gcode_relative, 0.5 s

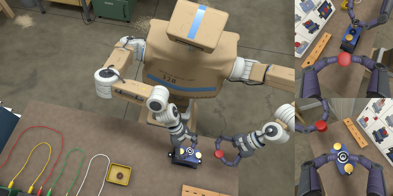R 438 89 1010, 31 57 -76, 87 -49 0, 23, tips 0 -22 130, 0 18 131. L 419 205 1010, 29 -56 -78, -89 -46 0, 30, tips 0 24 130, 0 -22 131. Base. Camera 647 -60 1853, -44 -9 -89, -22 97 1

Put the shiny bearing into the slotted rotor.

T1 G91 G1 X0.1 Y4.0 Z-8.3 A0.0 B0.0 C0.4 S7.9
T1 M100 (thumb) 0.0 -4.9 2.0
T1 M100 (index) 0.0 7.5 4.5
T2 G91 G1 X0.0 Y-0.6 Z0.1 A0.0 B0.0 C0.0 S14.6
